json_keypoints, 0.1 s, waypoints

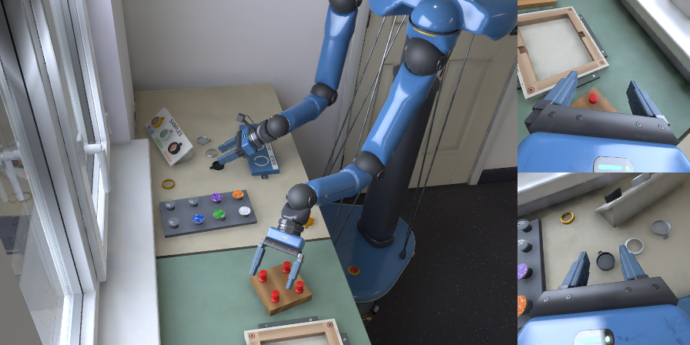R 571 -99 54, 75 -34 -57, -41 -91 0, 55. L 671 490 119, 61 52 -60, 65 -76 0, 90. Base. Camera 1112 1255 1238, -34 -67 -65, -91 42 4
{"right": {"points": [480.6, -58.6, 121.9, 586.3, -64.7, 54.0, 555.6, -133.1, 53.9]}, "left": {"points": [598.2, 427.8, 191.6, 706.9, 448.1, 119.4, 635.5, 531.8, 119.3]}, "base": [0.0, 0.0, 0.000]}

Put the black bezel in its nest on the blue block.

{"right": {"points": [491.9, -62.0, 94.5, 597.5, -68.0, 26.6, 566.9, -136.5, 26.5]}, "left": {"points": [598.1, 427.3, 190.7, 706.8, 447.7, 118.6, 635.7, 531.5, 118.8]}, "base": [0.0, 0.9, 0.000]}
